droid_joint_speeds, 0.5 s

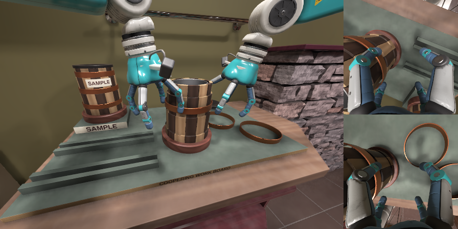R joints 73 89 -79 128 -95 59 25, 401 -321 128, 22 15 -96, -82 -51 -27, 103, tips 0 -58 123, 58 0 123, 0 58 123, -57 0 123. L joints 90 10 -73 76 -93 78 -133, 422 -116 138, 3 -20 -98, -81 57 -14, 102, tips 0 58 123, 58 0 123, 0 -58 123, -58 0 123. Torso joints 451. Base. Head -24 26. Camera 160 -38 255, 82 -37 -43, -41 -91 0

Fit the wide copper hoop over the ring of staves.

[-0.05, -0.05, -0.02, -0.05, -0.04, -0.02, 0.01, 0.13, 0.000, 0.002, 0.003, 0.000, 0.000, 0.000, 0.000, 0.000, 0.000, 0.000, 0.000, 0.000, -0.02, -0.02, 0.00, -0.06, 0.02, -0.01, -0.05, 0.13, 0.000, 0.000, 0.000, -0.002, 0.000, 0.002, 0.000, -0.002, 0.002, 0.000, 0.000, 0.000, 0.000, 0.000, 0.000, 0.000, 0.00, 0.00]
